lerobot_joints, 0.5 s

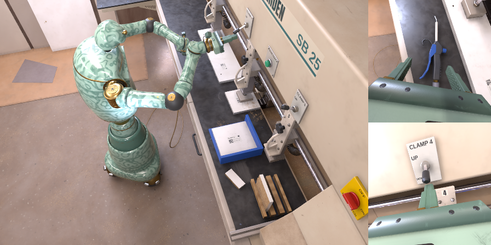R joints 104 34 -78 93 26 -69 -84, 690 -165 1416, 99 1 17, 1 -100 0, 0. L joints 77 33 -80 95 100 -142 -5, 540 258 995, 25 52 -82, 90 -43 0, 85. Torso joints 369. Base. Camera 209 -1277 2379, 10 57 -82, 97 -23 -4
{"right_j1.pos": 104.4, "right_j2.pos": 34.0, "right_j3.pos": -78.2, "right_j4.pos": 92.9, "right_j5.pos": 25.8, "right_j6.pos": -69.4, "right_j7.pos": -84.1, "right_grip.pos": 0, "left_j1.pos": 77.4, "left_j2.pos": 32.8, "left_j3.pos": -80.0, "left_j4.pos": 94.7, "left_j5.pos": 100.3, "left_j6.pos": -142.4, "left_j7.pos": -5.3, "left_grip.pos": 78, "t1.pos": 368.9, "forward.pos": 0.0, "left.pos": 0.0, "turn_left.pos": 0.0}

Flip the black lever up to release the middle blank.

{"right_j1.pos": 110.5, "right_j2.pos": 31.6, "right_j3.pos": -76.6, "right_j4.pos": 87.4, "right_j5.pos": 33.1, "right_j6.pos": -68.1, "right_j7.pos": -90.8, "right_grip.pos": 0, "left_j1.pos": 77.3, "left_j2.pos": 32.8, "left_j3.pos": -79.9, "left_j4.pos": 94.5, "left_j5.pos": 100.1, "left_j6.pos": -142.3, "left_j7.pos": -5.5, "left_grip.pos": 78, "t1.pos": 369.2, "forward.pos": 0.0, "left.pos": 0.0, "turn_left.pos": 0.0}
